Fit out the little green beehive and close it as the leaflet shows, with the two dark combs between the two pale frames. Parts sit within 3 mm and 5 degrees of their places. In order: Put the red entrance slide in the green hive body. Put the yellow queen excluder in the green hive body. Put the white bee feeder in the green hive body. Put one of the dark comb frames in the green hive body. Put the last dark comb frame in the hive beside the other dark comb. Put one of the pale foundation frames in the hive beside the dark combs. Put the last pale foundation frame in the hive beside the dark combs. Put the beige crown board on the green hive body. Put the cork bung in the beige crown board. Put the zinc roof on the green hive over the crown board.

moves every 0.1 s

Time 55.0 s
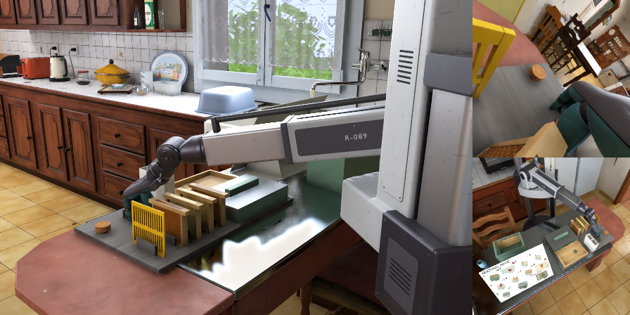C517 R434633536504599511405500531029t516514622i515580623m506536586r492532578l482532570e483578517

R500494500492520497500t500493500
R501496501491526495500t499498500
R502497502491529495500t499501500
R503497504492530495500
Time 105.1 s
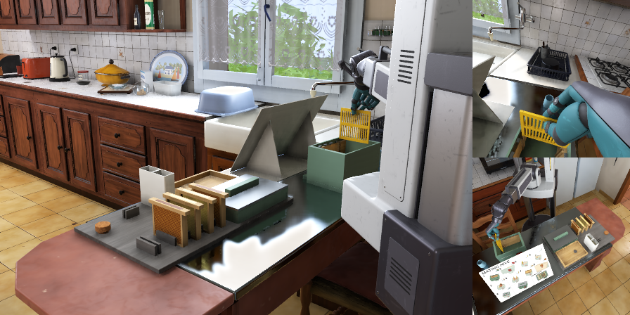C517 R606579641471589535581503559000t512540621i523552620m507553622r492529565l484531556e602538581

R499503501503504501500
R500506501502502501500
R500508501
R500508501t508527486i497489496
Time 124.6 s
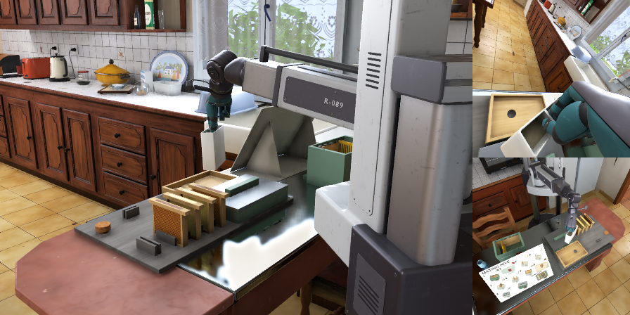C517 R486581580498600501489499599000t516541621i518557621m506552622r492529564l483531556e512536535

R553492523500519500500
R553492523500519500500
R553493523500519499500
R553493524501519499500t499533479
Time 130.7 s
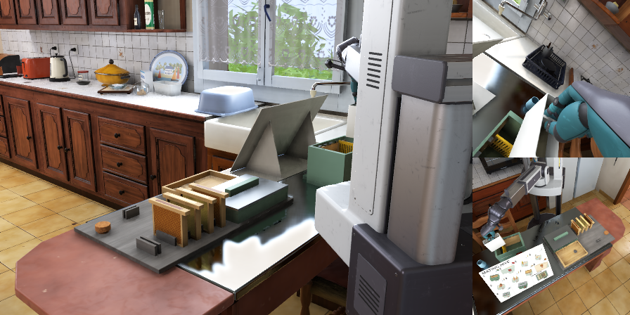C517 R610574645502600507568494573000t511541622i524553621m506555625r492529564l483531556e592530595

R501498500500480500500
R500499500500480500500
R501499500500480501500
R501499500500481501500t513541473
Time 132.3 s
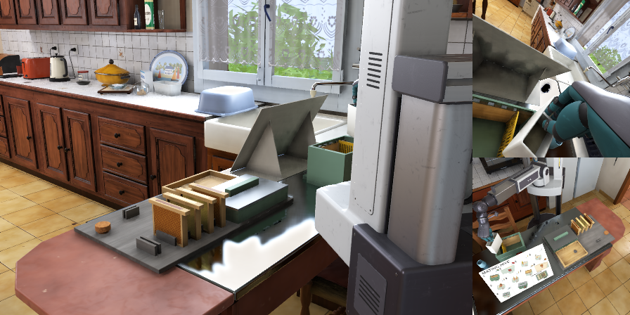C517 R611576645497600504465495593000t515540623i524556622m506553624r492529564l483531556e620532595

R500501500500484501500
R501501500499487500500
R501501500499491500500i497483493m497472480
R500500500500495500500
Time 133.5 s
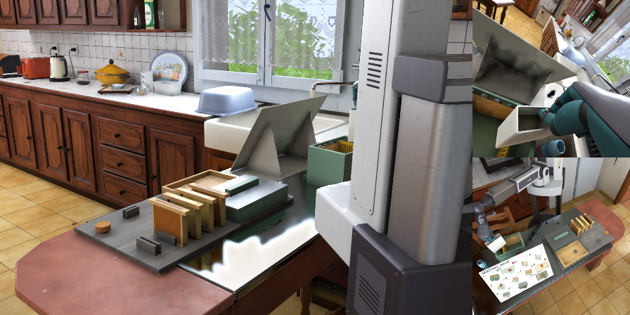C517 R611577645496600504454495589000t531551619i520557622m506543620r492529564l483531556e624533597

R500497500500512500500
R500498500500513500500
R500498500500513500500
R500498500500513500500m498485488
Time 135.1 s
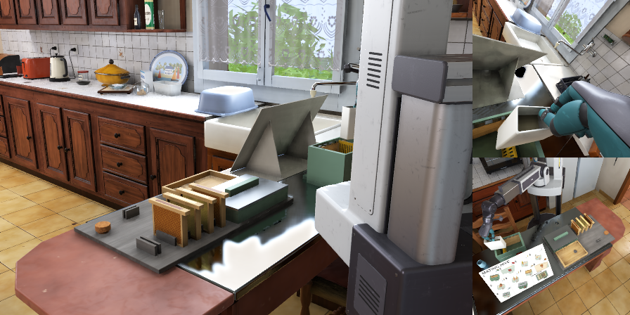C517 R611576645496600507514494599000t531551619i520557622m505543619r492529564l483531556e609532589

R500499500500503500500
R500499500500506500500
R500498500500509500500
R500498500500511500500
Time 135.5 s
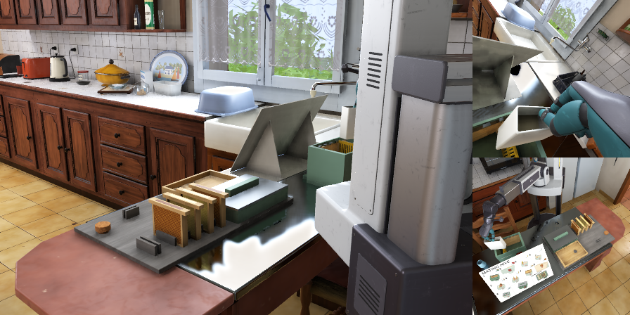C517 R611576645497600507523494597000t531551619i520557622m505543619r492529564l483531556e607533589

R500498500500513501500
R500499500500513501500
R500498500500514500500
R500498500500513500500
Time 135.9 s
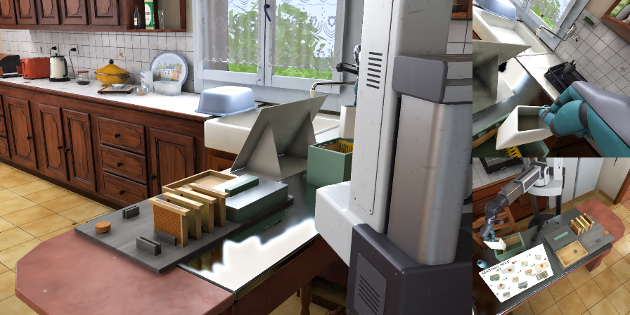C517 R611576645497600508542494591000t531551619i520557622m505543619r492529564l483531556e603532590

R500498500500513500500
R500499500500513500500
R500499501500513500500
R500499500500513501500
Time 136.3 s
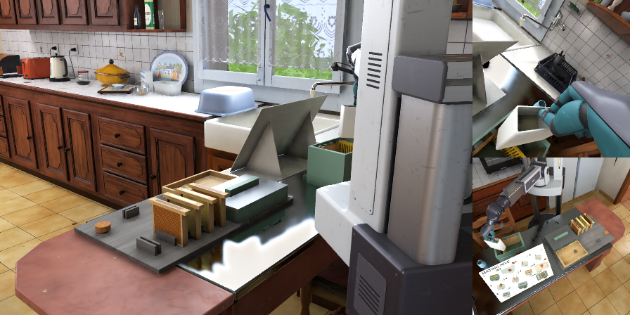C517 R611576645498600508558494581000t531551619i520557622m505543619r492529564l483531556e598532591

R500498500500514501500
R500499500500514500500
R500499501500513500500
R500499500500513500500t491529479m498484488
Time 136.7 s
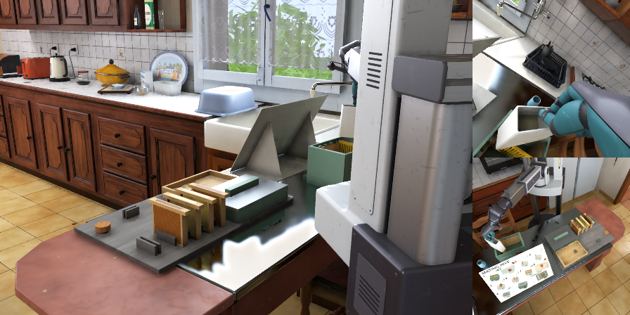C517 R611576645499600509573495568000t531551619i520557622m505543619r492529564l483531556e594532594

R500499500500513500500
R500499500500513500500
R500499500500513501500
R500499500500513501500
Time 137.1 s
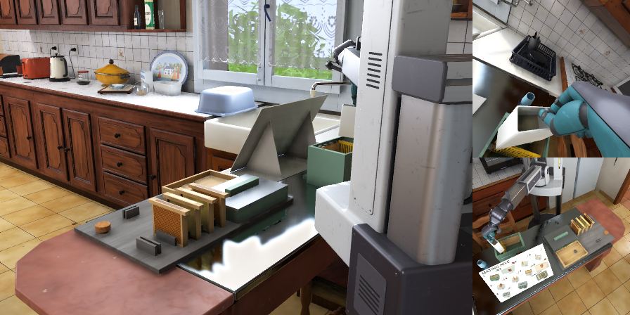C517 R611577645500600509585495553000t531551619i520557622m505543619r492529564l483531556e590532597

R500499500500513500500
R500499501500513500500
R500499501500513500500
R501499500500513500500
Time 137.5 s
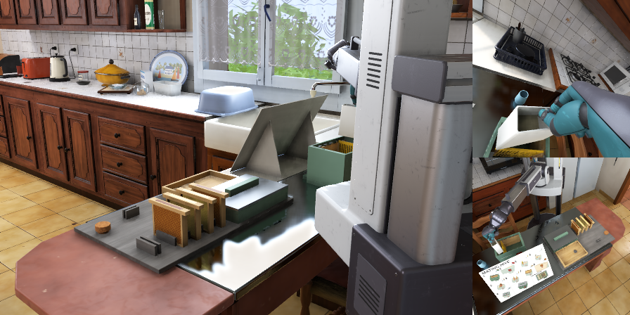C517 R611577645501600509593495536000t531551619i520557622m505543619r492529564l483531556e587532602

R501499500500512501500
R500499500500510501500
R500499500500507500500
R500499500500505500500
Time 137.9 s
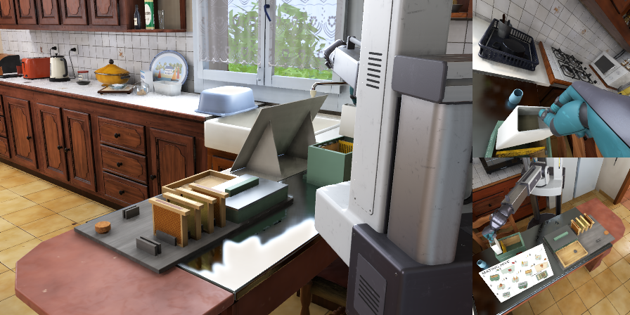C517 R611577645502600509597496524000t531551619i520557622m505543619r492529564l483531556e585532605

hold
hold
R499500499499503498500
R499501497498506497500
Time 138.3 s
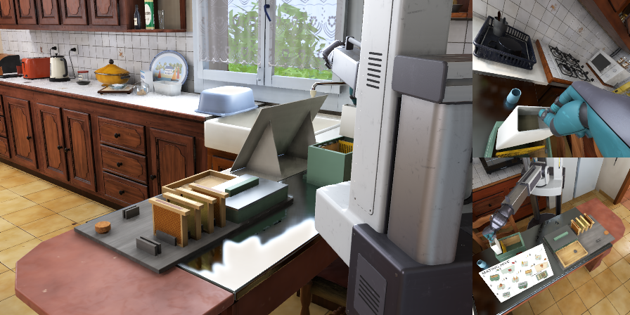C517 R611577644504600508598495519000t531551619i520557622m505543619r492529564l483531556e584533606

R498501497497507497500
R499501497497506497500
hold
R500499500
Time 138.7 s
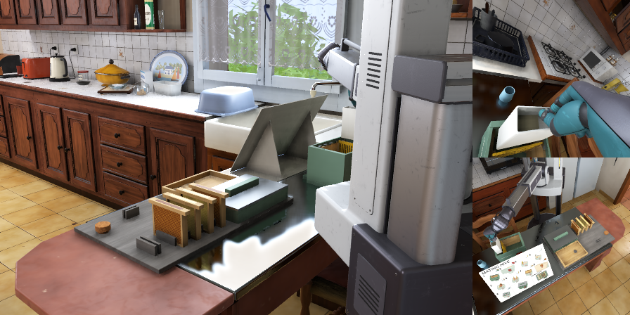C517 R610578643507600504599492513000t531551619i520557622m505543619r492529564l483531556e581534609

hold
hold
hold
R500499500500500499500
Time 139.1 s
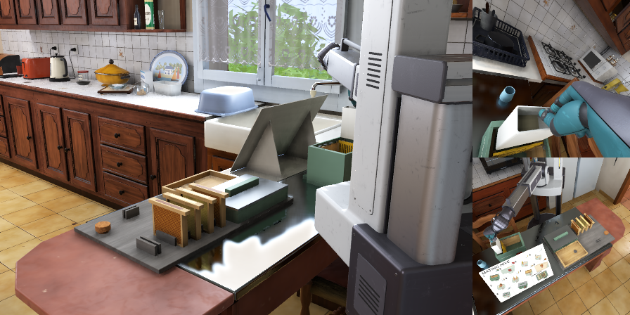C517 R610578643507600504599492513000t531551619i520557622m505543619r492529564l483531556e581534609

R500500500
R500502500
R501503500
R501504500
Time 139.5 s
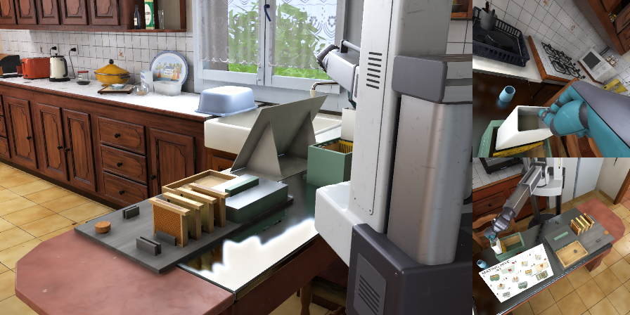C517 R610580643508600504599491513000t531551619i520557622m505543619r492529564l483531556e581536609

R502504501
R502504502
R502504501
R501503500
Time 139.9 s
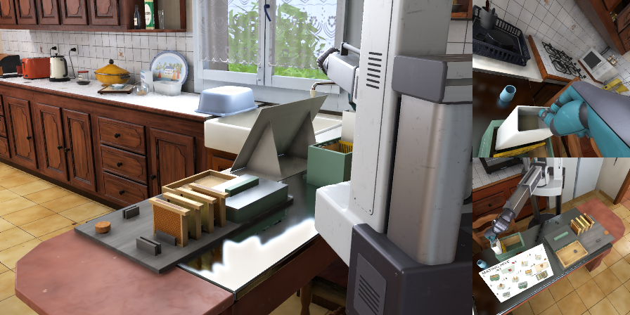C517 R611582644508600504599491513000t531551619i520557622m505543619r492529564l483531556e581538610

R500502500
R500502500
R500502500
R500502500t490528480
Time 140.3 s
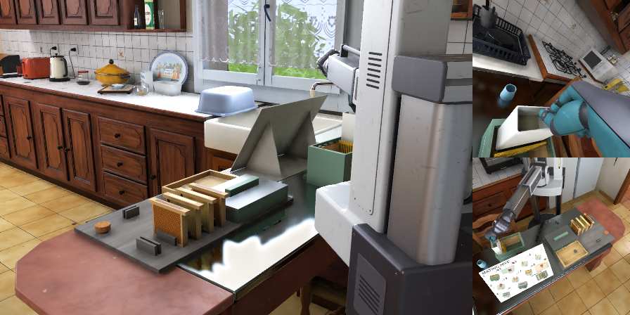C517 R611584644508600504599491513000t531551619i520557622m505543619r492529564l483531556e581539610

R500501500
hold
hold
hold
R501509500
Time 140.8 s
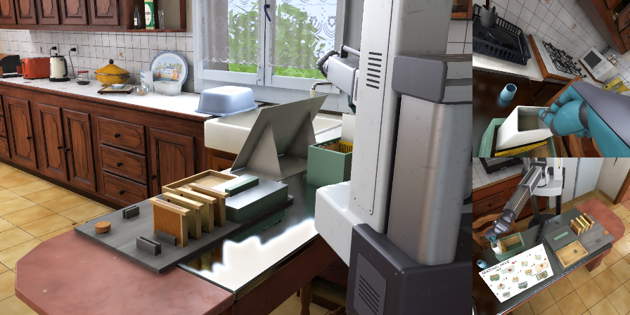C517 R611584644508600504599491513000t531551619i520557622m505543619r492529564l483531556e581540610

R501520500
R500528501501500500500
R500530500501500501500
R500530500
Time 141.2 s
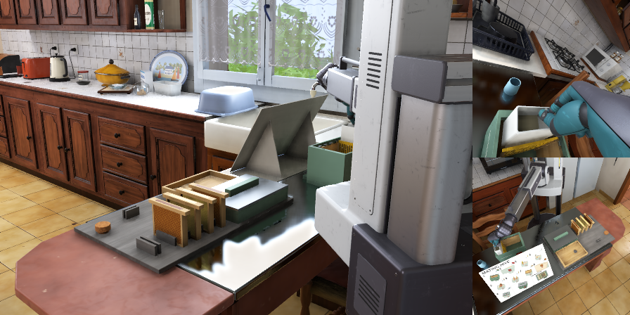C517 R611597644508600505599492513000t531551619i520557622m505543619r492529564l483531556e582549609

R501529500501500501500
R500524500
R500518500
R500514500
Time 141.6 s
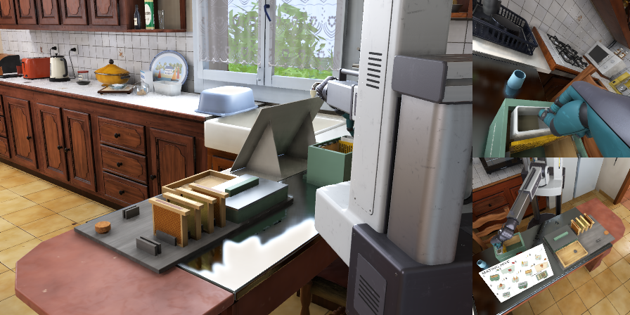C517 R611607644507600506599492513000t531551619i520557622m505543619r492529564l483531556e582558609

R500511500
R500505500
hold
hold
R501500500t496515492i500490497m499491494r500500499
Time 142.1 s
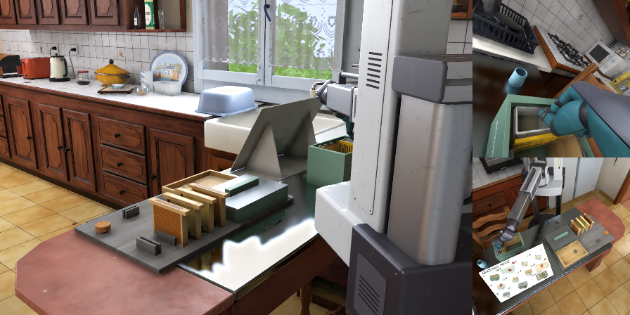C517 R611609644507600506599492513000t531551619i520557622m505543619r492529564l483531556e582561609

Rt500500501i500499500m500499500r500500499l501500500
Rt500499500i500501500m500501500r499500500l499500500
R500500499r499500500l499500500
Rt498500499i500502500m500501499r500500499l500500501
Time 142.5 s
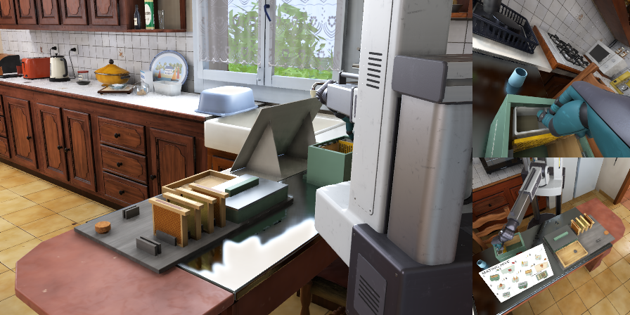C517 R611609644507600506599492513000t533548619i520558622m506545620r491529564l482531556e582561609

Rt498500499m500501499r501500500l501500500
Rt496495500i500506500m500505500r501500501l501500501
Rt489485502i501512500m500516501r500500505l500500507
Rt486481503i502516500m500519502r499501510l500499508
Rt486481502i503516500m501513502l500500506
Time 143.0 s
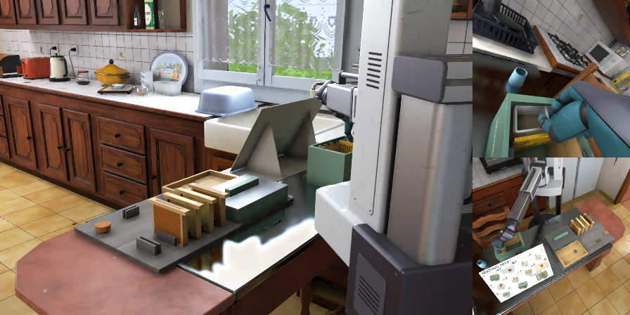C517 R611609644507600506599492513003t528542619i520561621m506558621r492529570l482531561e582561609

Rt484481503i506518501m501505502r499502506l500500506
Rt485490504i504514503r500502505l500502507
Rt489501501i503509503m500498499r500501502l500501505
Rt491514496i502503502m499492496r500500498l501501500
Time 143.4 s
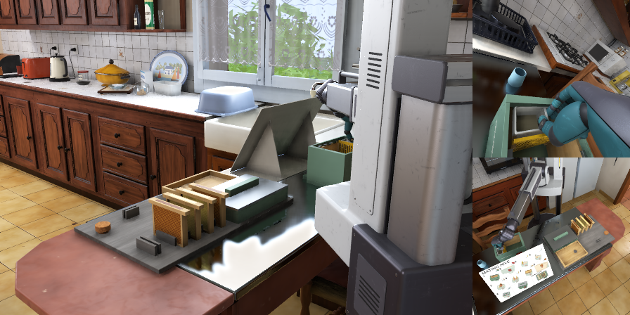C517 R611609644507600506599493512007t526541619i521561620m507563623r492531577l482532569e582560609

Rt494523488i501495499m499487493r500499496l501499496
Rt494519491i501496500m499491496r500499496
R503502501500501500500t494515493i501496499m500496499r500499496l501499496
R503502502500505500500t493511496i501497500m500502502r500499496l501500496
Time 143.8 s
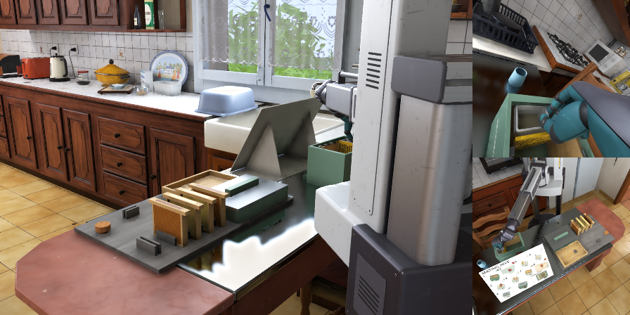C517 R610609644507600506599492512000t526544618i522563621m506552617r492530573l483531564e581561609

R502502502500510500500t493506498i501500500m500505503r500499496l501500496
R501501502500515500500t493502500i501503501m500506503r500499496l501500496
R501501502499518500500t493499501i501504501m500506503r500499496l501500497
R501501502499519500500t494497501i501505501m501505502r500499496
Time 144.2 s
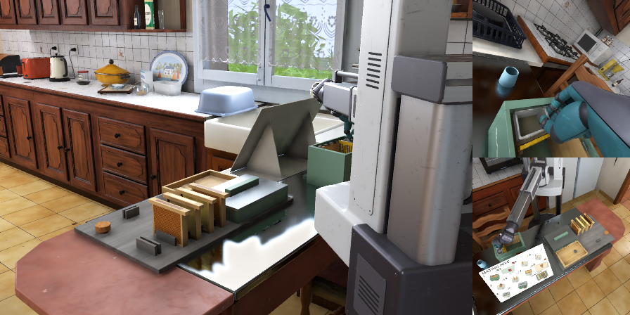C517 R610609644508600505599492492003t524543619i522563622m506558621r492529569l484531559e580561616

R501501502500517500500t494497501i501506501m501504501
R501501501500515500500t495497501i501507501m500504501r500501498l500500502
R501500501499512500500t494497501i501507501r500501501l500501504
R501498501499509500500r500501503l500501506
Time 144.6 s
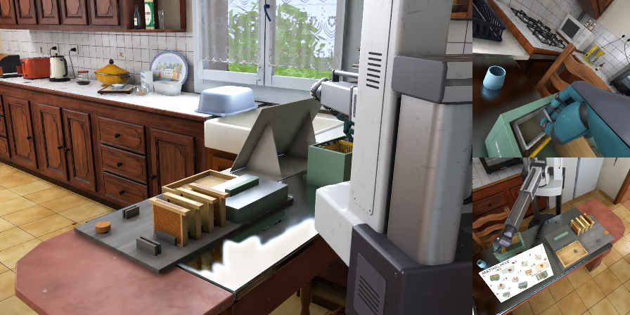C517 R610609644509600502595492471009t520540621i522566622m506563622r492529568l484531559e580561623

R501495501500505500500t496499500
R501491500t497501500i501504501m500499500l500500503
R501487500500499500500t498503499i501503500r500500497l500500501
R501483501500494500500t499505498i501501500m500498499l500500498
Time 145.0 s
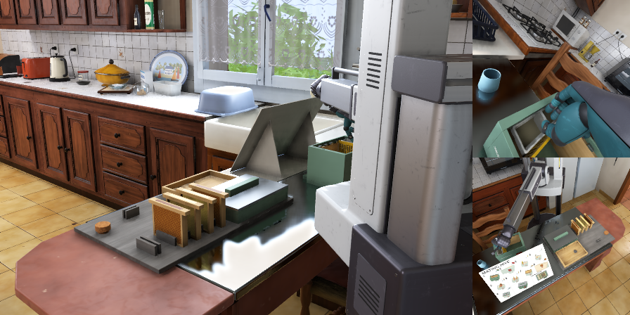C517 R610606644509600502594492467012t516539621i523569623m506563622r492530571l483531563e580558624

R500482501500490500500t499498500
R500482500500488500500t499491502i500494501m500501501r499502508l499501509
R500484500500489500500
R501488500500491500500i500495500
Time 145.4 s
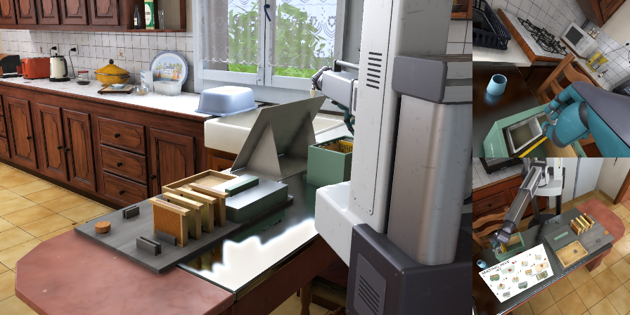C517 R610598645508600503598492482015t515535622i523565623m506563623r491531576l482531568e580551620

R500494500500494500500l500501502
R500497500l500501501
R500499501
hold
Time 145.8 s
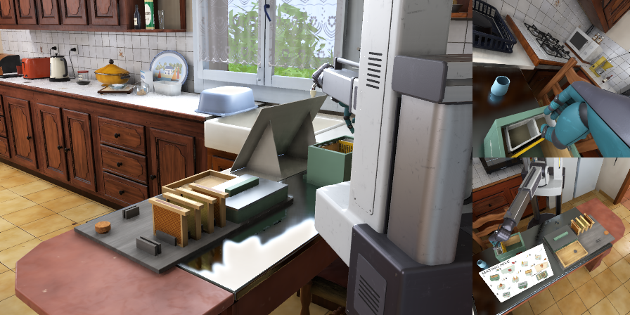C517 R610596645508600504599492487016t515532622i524563623m506564623r491532578l481532570e580550618

hold
Rl501500500
hold
R501501500
hold
hold
R500500501
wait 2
Rt500495501i500506501m500502500r500500501
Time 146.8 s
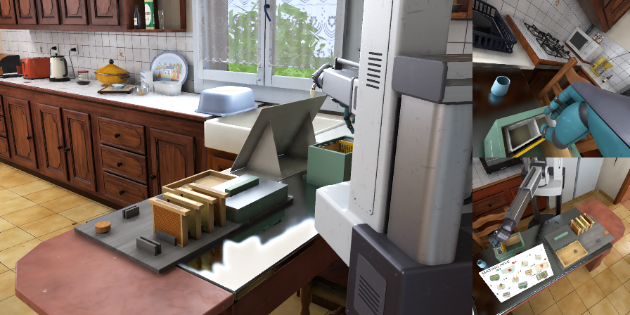C517 R610597645508600504599492487016t515532622i524563623m506564623r491532578l482532570e580550618

Rt500483503i500520501m500513502r499503513l500501505
Rt500469502i499530499m500525502r497520534l496513524
Rt500465499i498532496m499530501r496552542l492539534
Rt500472497i498523495m498529498r497566528l490560525
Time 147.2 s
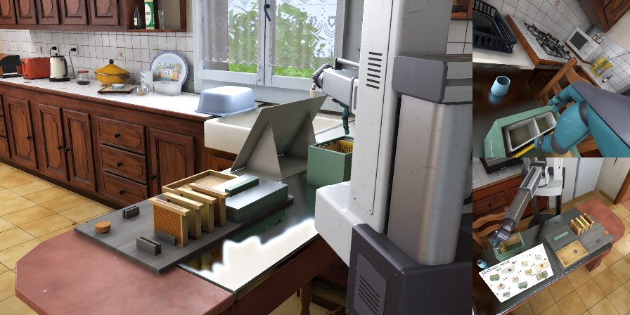C517 R610597645508600504599492487068t515505625i523591623m506586625r489550611l478544593e580550618

Rm498519497r499553509l492553508
Rr501525498l498531496
Rr500511497l501512495
R499500500t500501500i500498501m500498500r500503499l501499500
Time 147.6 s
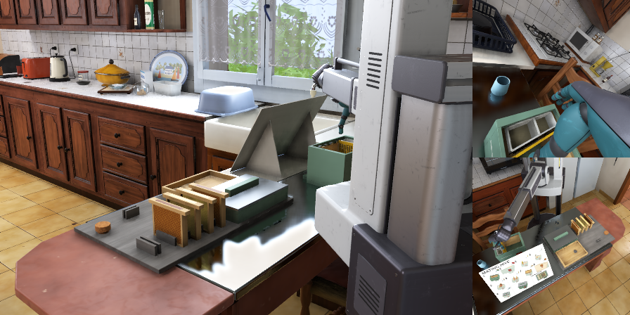C517 R610597645508600504599492487093t515490622i522603619m504604623r488601620l472596601e580550618

R493498499504499501500t500505500i500495501m500494500r500498499l500495502
R484495497508497501500t500509500i500492502m500491500r500492500l500496502
R473494493512495502500t500511500i500491502m500489500r500490500l500497502
R463494490514493503500t500511500m500489500r500489500l500496502
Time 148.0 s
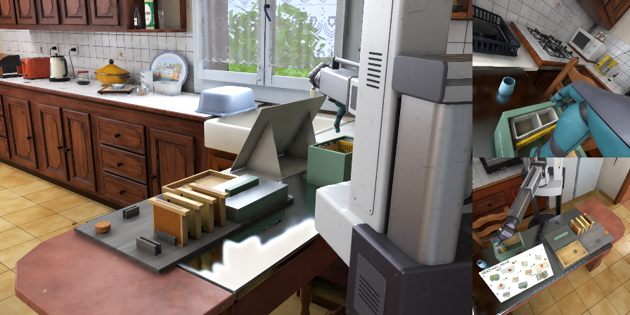C517 R603595644507599514599495490083t515498622i522596621m504596623r488596620l472592603e575549611

R456494486515491503500t500511500i499493502m500489500r500489500l500493502
R452494483515490503500t500511500i499492501m500489500r500490500l500492503
R450494480514490504500t500509500i500490501m500489500r500490500l500491502
R451495478512490504500t500507500i500489500m500489500r500490500
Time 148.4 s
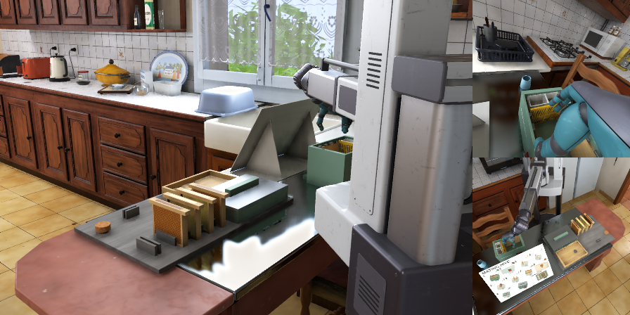C517 R586593639501594533600499501061t515509622i521587623m504584623r488585620l472585606e562548592

R452496477510490504500t500506500i500489500m500495500r500496500l501493501
R453496475508489504500t500506500i500495500m500496500r500496500l500499500
R453496474506489503500t500506500i500495500r500497500l500497501
R454497473505490502500t500505499i500495500m500496500
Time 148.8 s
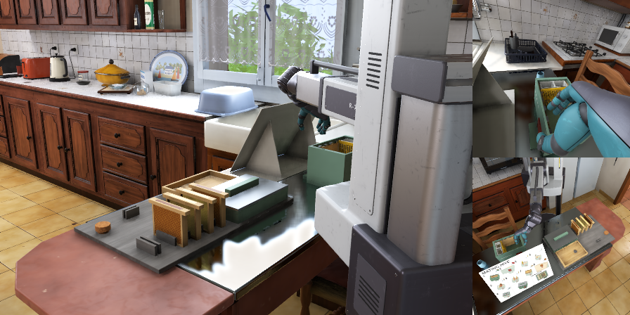C517 R565590629490589545599503516044t515517622i521577623m504576623r488578620l472578607e550548573

R454499472504489502500t500496500i500499500m500499500
R455499471503489502500t500498500i500499500
R457500470501489502500t500502500i500499500
R458501469500489501500t500503500i500501500
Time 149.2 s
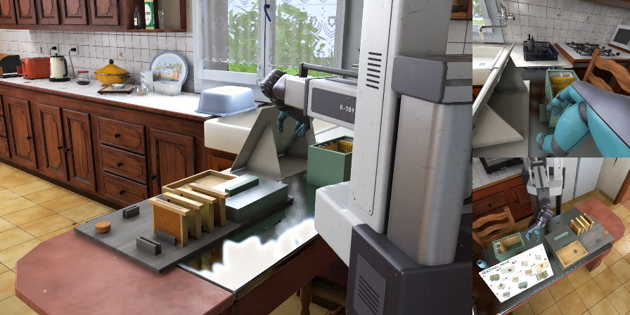C517 R543590616480586548594503533041t515518622i521574623m504574623r488575620l472577607e540549558

R458502467500489501500t500503500i500501500
R459502467499489500500
R460503466498489499500
R460504465497488499500
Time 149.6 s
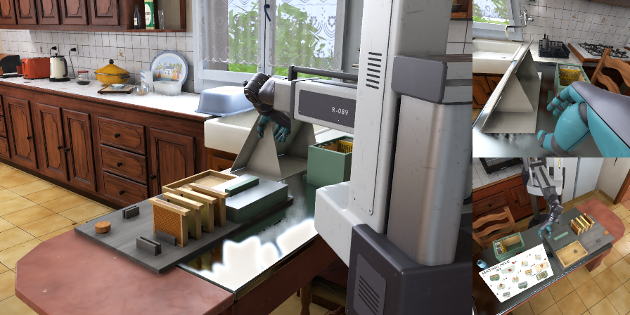C517 R525591601474586544588503547039t515521622i521575623m504574623r488575620l472576607e530550543

R462505465497488498500
R463505464496488497500
R464506462495489497500
R465507461495489497500
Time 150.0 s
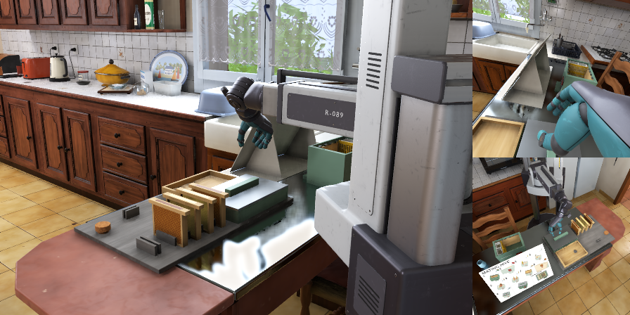C517 R509593585471589535579502561039t515521622i521575623m504574623r488575620l472576607e521550531

R467508460495488495500
R467508459494488494500
R469509459494488493500
R470510458493488492500
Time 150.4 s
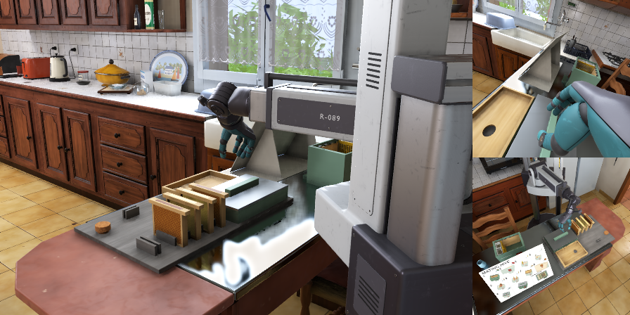C517 R495596567474593524568500573039t515521622i521575623m504574623r488575620l472576607e512551518

R472511456493488491500
R474511456493488490500
R478511459493489490500
R482511463493490490500
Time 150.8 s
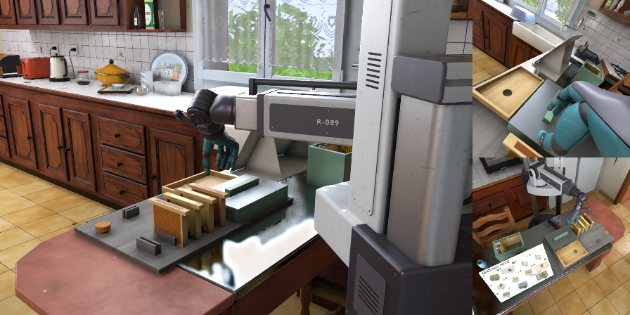C517 R484601548484598513555498583039t515521622i521575623m504574623r488575620l472576607e502553506

R488511472494493491500
R494510482496495493500
R498506491
hold
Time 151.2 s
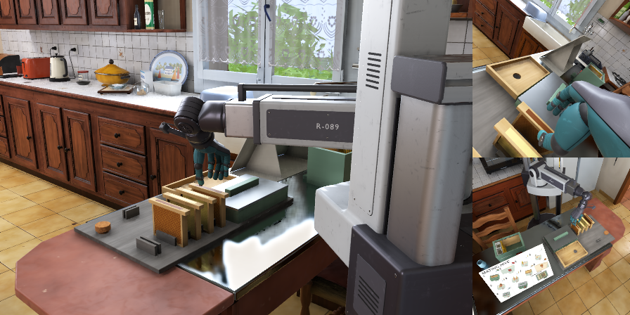C517 R480605539493600507548498588039t515521622i521575623m504574623r488575620l472576607e497556500

R501500501499500500500
hold
hold
hold
R501499502
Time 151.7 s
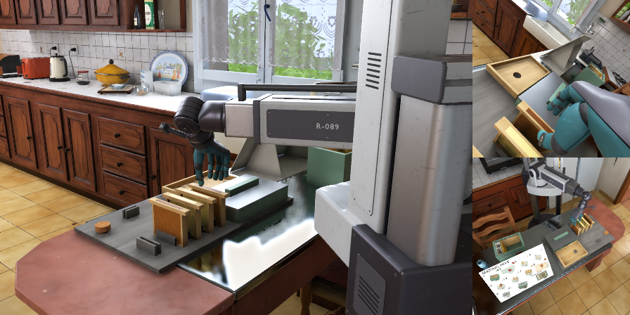C517 R480605539493600506548498588039t515521622i521575623m504574623r488575620l472576607e497555500

hold
hold
hold
R501508502
R501517503
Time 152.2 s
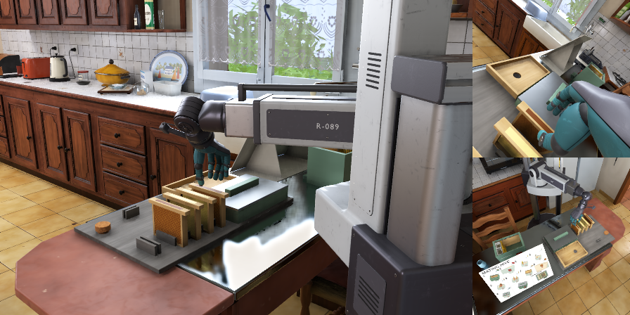C517 R481606539493600506548498588039t515521622i521575623m504574623r488575620l472576607e497556500

R501519503
R501515502
R501509501
hold
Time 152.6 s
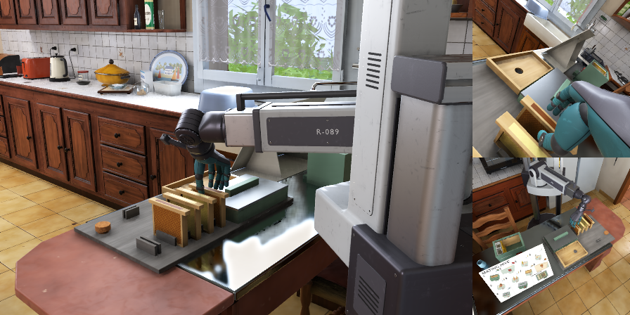C517 R481612540493600506548498588039t515521622i521575623m504574623r488575620l472576607e497562501

hold
hold
Rt500503500i500497500m500497500r500495500l500496500
Rt500505500i500495500m500495500r500494500l500494500
Rr500494500
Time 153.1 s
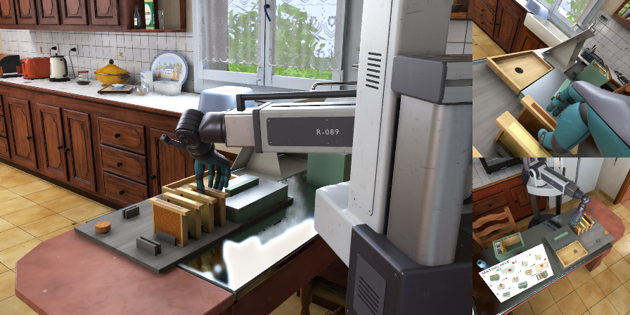C517 R481613540493600506548498588034t515523622i521572623m504572623r488571620l472573608e497562501

Rt500504500i500495500m500495500r500493499l500494500
Rt500504500i500495500m500495500r500493500l500493500
Rt500504500m500495500r500494500
Rt500504500i500495500m500495500r500495500l501495500
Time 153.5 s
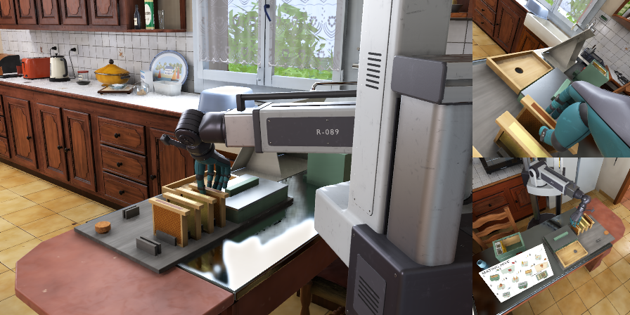C517 R481612540493600506548498588023t516528622i521566623m504565623r488563620l472565608e497562501

Rt499505500i500495500m500495500r500494500l501496500
Rt499505500i500495499m500495500r500494500l500496500
Rt500505500i500495499m500495500r500494500l500497500
Rt500500499i501500500m500495500r500494500l500497500
